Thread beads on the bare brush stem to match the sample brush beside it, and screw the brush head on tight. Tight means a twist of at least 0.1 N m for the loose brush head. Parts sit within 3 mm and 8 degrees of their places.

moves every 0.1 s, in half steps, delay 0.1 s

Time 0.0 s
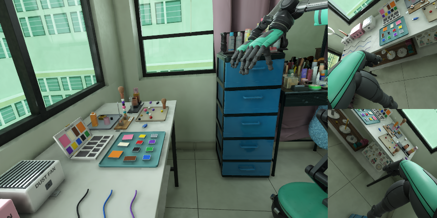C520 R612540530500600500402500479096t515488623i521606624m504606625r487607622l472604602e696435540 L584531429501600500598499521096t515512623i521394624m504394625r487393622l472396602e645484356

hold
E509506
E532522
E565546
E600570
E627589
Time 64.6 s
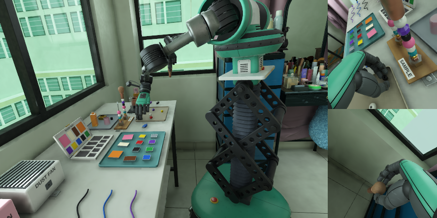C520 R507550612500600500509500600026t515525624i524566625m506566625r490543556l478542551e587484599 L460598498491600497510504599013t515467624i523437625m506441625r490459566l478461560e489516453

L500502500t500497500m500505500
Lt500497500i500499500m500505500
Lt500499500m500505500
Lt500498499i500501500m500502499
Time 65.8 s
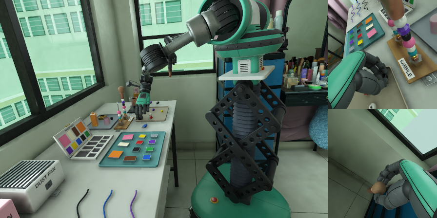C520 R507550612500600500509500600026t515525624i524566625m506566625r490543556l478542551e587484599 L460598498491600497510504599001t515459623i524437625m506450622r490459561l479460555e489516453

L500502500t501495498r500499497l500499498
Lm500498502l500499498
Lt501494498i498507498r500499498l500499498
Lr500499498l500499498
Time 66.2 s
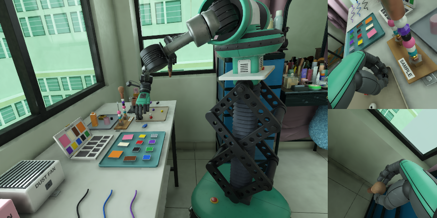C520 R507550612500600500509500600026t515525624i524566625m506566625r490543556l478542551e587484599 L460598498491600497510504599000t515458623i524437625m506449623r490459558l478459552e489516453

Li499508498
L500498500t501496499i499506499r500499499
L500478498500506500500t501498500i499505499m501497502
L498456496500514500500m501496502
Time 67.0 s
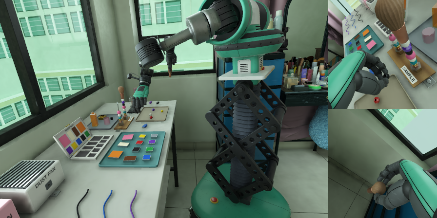C520 R507550612500600500509500600026t515525624i524566625m506566625r490543556l478542551e587484599 L458585496491600499528503596000t516459623i523439624m506447625r490458556l478458551e486510445

Rt500511497i500497500 L463446468500536500500t500499500i500500501m500502499r500500501
L463446474500534500500t499504502i501497502m500503500r500502509l500503508
L475464487500522500500t499501502i501500502m500504500
L490484496i500503500l500501506
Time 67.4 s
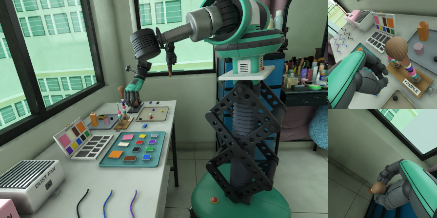C520 R507550612500600500509500600026t514525624i524567626m506567625r490543556l478542551e587484599 L451574490491600502551503586001t515460623i524439625m506448625r490459562l479461556e483502434

Lt500497501i500506500
Lt500497500i500506500
Li500505500
Rt501510498i499495499
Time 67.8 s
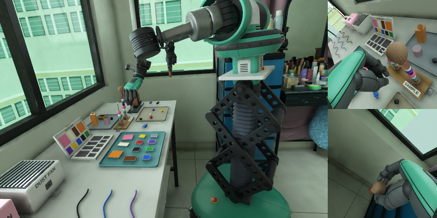C520 R507550612500600500509500600026t514525624i524567626m506567625r490543556l478542551e587484599 L450574490491600502552503585000t515459625i524445626m506449626r490460566l479461560e483501432

Lt500494498i499502499m500503498r500500499l500500499
Lr500500497l501500497
hold
L502502500498504498500r500500497l501500497
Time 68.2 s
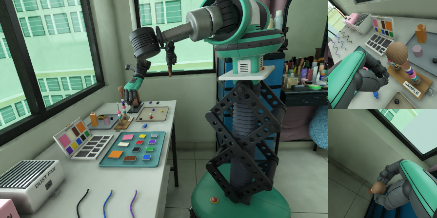C520 R507550612500600500509500600026t514525624i524566626m506567625r490543556l478542551e587484599 L450574490491600502552503586000t515457624i523447625m507449625r490460564l479461558e483501432

L510512504494510492500r500499498l500499498
L518520509491516486500
L521524513489522479500r500499499
L521524513487524479500
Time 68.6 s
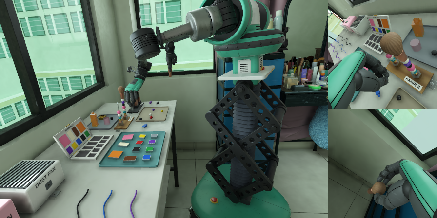C520 R507550612500600500509500600026t514525624i524566626m506567625r490543556l478542551e587484599 L453576491498600498559503581000t515457624i523447625m507449625r490459561l479460555e483501434

L521524513485526479500
L521524515483526479500
L519522517483524479500
L521522519481524481500
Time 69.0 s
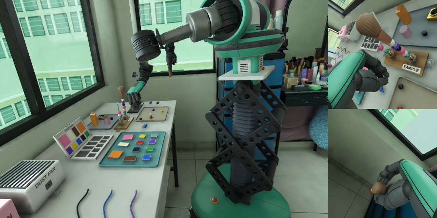C520 R507550612500600500509500600026t514525624i524566626m506567625r490543556l478542551e587484599 L458581494511598486573501569000t515457624i523447625m507449625r491459561l479460555e483503439

L523522521481524483500
L521518519485522487500
L512510511490512492500
hold
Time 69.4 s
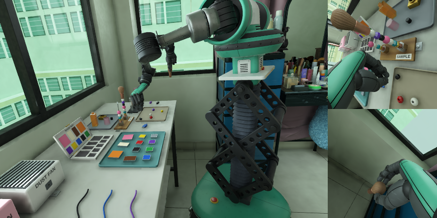C520 R507550612500600500509500600026t514525624i524566626m506567625r490543556l478542551e587484599 L462585497519594472583500556000t515457624i523447625m507449625r491459561l479460555e484505447

L500500500500500500500
hold
Lt500496499i500500499
Lt500504501i501490502m499506495
Lt500521503i501475504m498513480r499500501
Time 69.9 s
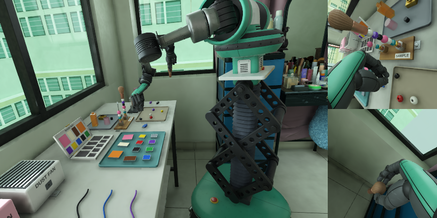C520 R507550612500600500509500600026t514525624i524566626m506567625r490543556l478542551e587484599 L462586497519594471583500556000t515457624i523447625m507449625r491459561l479460555e484505448

Lt498539502i497462502m498513464r499500502l500500502
Lt498544498i493461497m500504458r500502503l500501503
Lt500534496i493473495m501495470r500502503
Lt501521496i494485496r500501503l500501503
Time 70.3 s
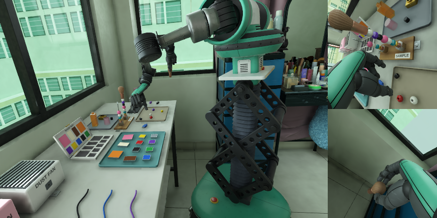C520 R507550612500600500509500600026t514525624i524566626m506567625r490543556l478542551e587484599 L462586497519594471583500556041t514492627i521410628m505463589r490459563l478460557e484505448

hold
Lm501499499
hold
L500504500t500497501i500509502
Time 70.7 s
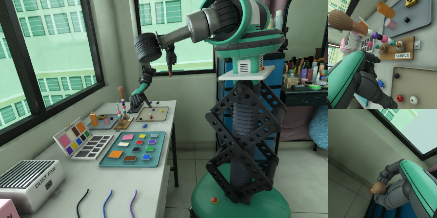C520 R507550612500600500509500600026t514525624i524566626m506567625r490543556l478542551e587484599 L462586497519594471583500556072t515512623i515394624m506457574r490460566l478461560e484505448

L500516500t500491502i500511502
L500528500t500486501i500513501
L500532500t500487501i500512500
L500528500t500490500i500511500
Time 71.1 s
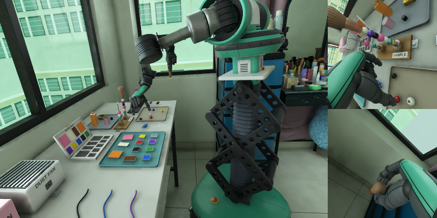C520 R507550612500600500509500600026t514525624i524566626m506567625r490543556l478542551e587484599 L462590497519594471583500556054t515501625i515408626m506456574r490460566l478461560e485507449

Lt500490500i500511500
L502504498t500490500i500511500
Lt500490500i500511500
Lt500491500i500512500
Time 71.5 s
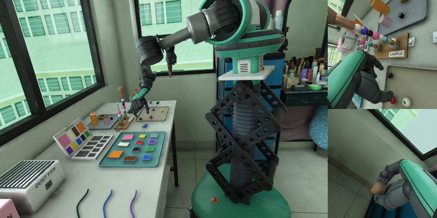C520 R507550612500600500509500600026t514525624i524566626m506567625r490543556l478542551e587484599 L462592497519594472583500556035t515489625i515422626m506456574r490460566l478461560e485508450

Lt500491500i500511500
Lt500491500i500506500
Lt500489500i500504500
Lt500497499i500505499l501500499
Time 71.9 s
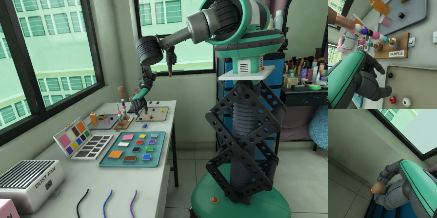C520 R507550612500600500509500600026t514525624i524566626m506567625r490543556l478542551e587484599 L462592497519594472583500556018t515478625i515433626m507456574r490460566l478461560e485508450

Lt500499500i500502500l501500500
Lt500498500
L500500500t500496500
Rt502511498
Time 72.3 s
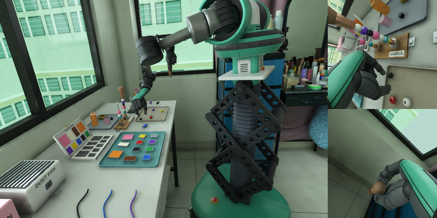C520 R507550612500600500509500600026t514525624i524566626m506567625r490543556l478542551e587484599 L462592497519594472583500556013t515474625i515436626m507456574r490460566l479461560e485508450

hold
hold
L498502498
L496504496
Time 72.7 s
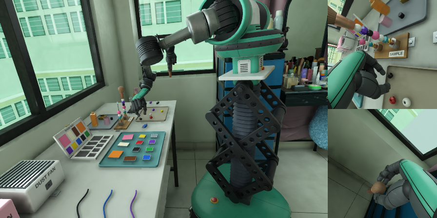C520 R507550612500600500509500600026t515525624i524567626m506567625r490543556l478542551e587484599 L462592497519594472583500556010t515471624i515435626m507456574r490460566l479461560e485508450

L492506494
L492508496
L494510496
L498510498
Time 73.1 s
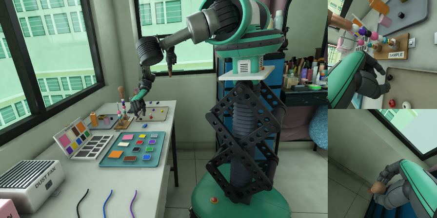C520 R507550612500600500509500600026t515525624i524567626m506567625r490543556l478542551e587484599 L461594496519594472583500556010t515471624i515435626m507456574r490460566l479461560e485509450

L498510498
L500510500
L500510500
L500510502
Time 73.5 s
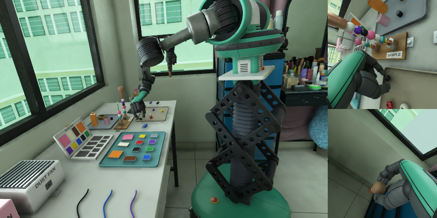C520 R507550612500600500509500600026t515525624i524567626m506567625r490543556l478542551e587484599 L460596496519594471583500556010t515471624i515435626m507456574r490460566l479461560e486510450

L500508500
hold
L500502498
L500504500
L500506500
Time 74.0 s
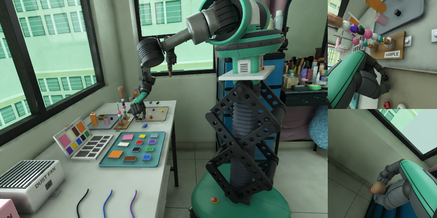C520 R507550612500600500509500600026t515525624i524567626m506567625r490543556l478542551e587484599 L460598496519594472583500556010t515471624i516436626m507456574r490460566l479461560e486510451

Rt500510497i499494498 L500498500
Li500499499
L500500498
hold
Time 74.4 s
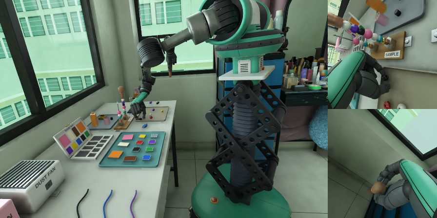C520 R507550612500600500509500600026t515525624i524566625m506566625r490543556l478542551e587484599 L460598496519594472583500556010t515471624i515436626m507456574r490460566l479461560e486510451

hold
hold
Lt500495500i500502501
hold
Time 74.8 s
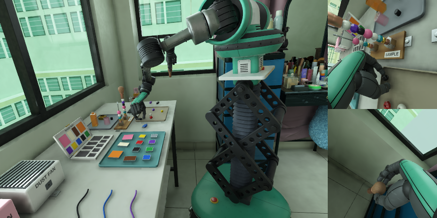C520 R507550612500600500509500600026t515525624i524566625m506566625r490543556l478542551e587484599 L460598496519594472583500556010t515471624i515435625m507456574r490460566l479461560e486511451

Lt500494500i500503501
Lt500495500i500506500
Lt500495500i500507500
Lt500495500i501508500
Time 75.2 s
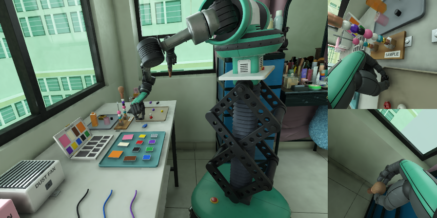C520 R507550612500600500509500600026t515525624i524566625m506566625r490543556l478542551e587484599 L460598496519594472583500556003t515465625i515438626m507456574r490460566l479461560e486510451

Lt501497499i501505499
Lt501493497i501509496m500500498r500499498l500499498
Lt501492497m500500497r500500497l501500497
Lt501493498i501507498m500500497
